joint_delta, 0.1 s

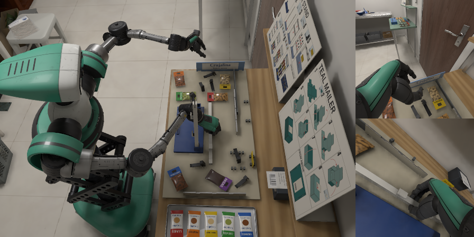R joints 76 -3 -83 60 33 -71 70, 592 121 827, -1 0 -100, 100 0 -1, 12, tips 15 33 124, 24 60 125, 6 60 125, -10 40 65, -21 39 58. L joints 65 74 -49 110 36 -93 127, 557 453 1033, 58 -1 -82, -1 -100 0, 22, tips 15 -21 124, 15 -73 126, 6 -43 74, -10 -40 66, -21 -39 60. Torso joints 240. Base. Camera 575 -680 2079, -10 57 -82, 100 6 -7

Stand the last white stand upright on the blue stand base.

R514504495509514493503488t502518493i498491497m499492496r500500497l501500498 L500500500500500500500501t500500500i500501500m500500500r500500499l500500499
